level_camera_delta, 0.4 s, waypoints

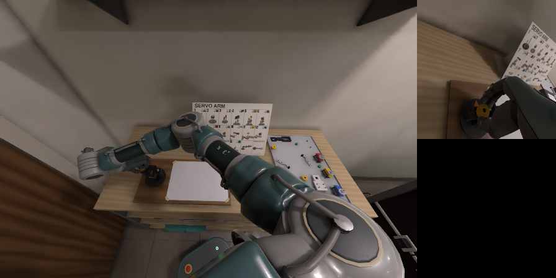R -308 574 308, 0 100 1, 55 0 83, 22, tips 13 28 124, 24 66 125, 6 65 125, -10 42 56, -22 42 51. Base. Head -29 50. Camera 702, 0 77 64, 100 0 0

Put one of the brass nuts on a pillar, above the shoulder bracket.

R502499500499402500506t500497500i500502500m500502499r500500500l500500500 B500500500 E500500
